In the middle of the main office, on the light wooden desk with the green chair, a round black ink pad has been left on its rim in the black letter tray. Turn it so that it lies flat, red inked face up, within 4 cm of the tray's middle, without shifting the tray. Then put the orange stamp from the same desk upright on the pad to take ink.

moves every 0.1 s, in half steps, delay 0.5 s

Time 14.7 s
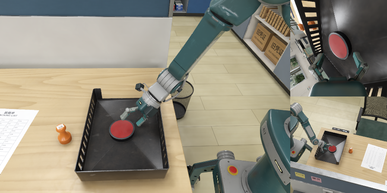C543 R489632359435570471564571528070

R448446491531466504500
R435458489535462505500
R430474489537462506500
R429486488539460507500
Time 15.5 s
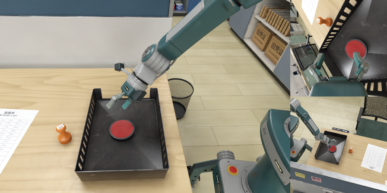C543 R477613358440575473547560564070

R432498490537462506500
R435504489536462508500
R445514492532466507500
R457520492528472505500
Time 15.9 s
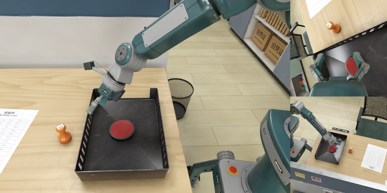C543 R461612355444580478521539589070

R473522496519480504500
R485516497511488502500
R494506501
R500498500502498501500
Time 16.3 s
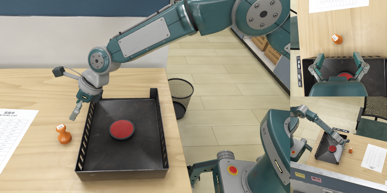C543 R448613353446583484496516599070

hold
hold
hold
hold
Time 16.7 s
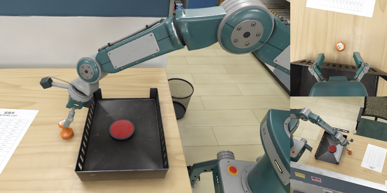C543 R440618352447584489480501598070

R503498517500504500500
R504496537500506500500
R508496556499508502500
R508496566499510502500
